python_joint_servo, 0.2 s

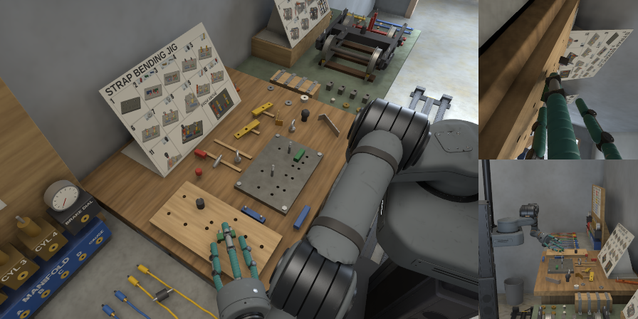R joints -24 -54 86 77 -79 106 -16, 451 213 59, 56 -79 -25, 78 40 48, 65. Torso joints 864. Base. Camera 298 487 741, 25 -58 -77, -93 -37 -2
arm.servo_j([-0.424, -0.934, 1.504, 1.339, -1.377, 1.843, -0.277])
arm.gripper.move(0.065)
torso.move(0.864)
base.move(0.000, 0.000, 0.000)

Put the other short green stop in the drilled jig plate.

arm.servo_j([-0.364, -0.995, 1.514, 1.338, -1.385, 1.828, -0.267])
torso.move(0.865)
